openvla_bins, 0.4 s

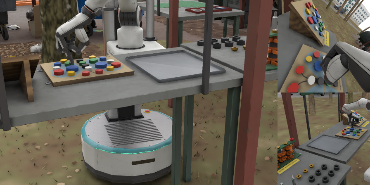R -275 -133 1562, 1 94 35, -99 6 -12, 0, tips 30 62 114, 25 67 176, 9 62 106, -14 57 94, -31 55 85. Camera 483, -1 -94 -35

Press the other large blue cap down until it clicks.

131 146 135 128 128 128 0 128 128 128 128 128 128 128 128 128 128 128 128 128 128 128
